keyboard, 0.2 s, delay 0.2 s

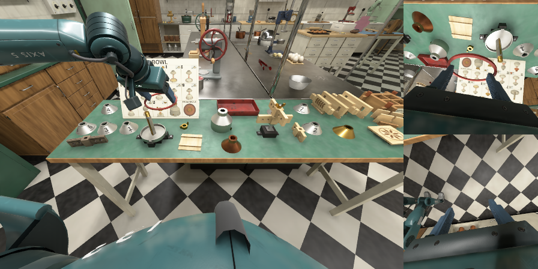R 722 301 145, 0 100 -1, 100 0 5, 80. L -133 224 403, 14 83 54, -97 2 22, 75. Base. Camera 1356, 0 69 72, 100 0 0

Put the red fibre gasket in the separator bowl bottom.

L> z3 B 4 0 0.1
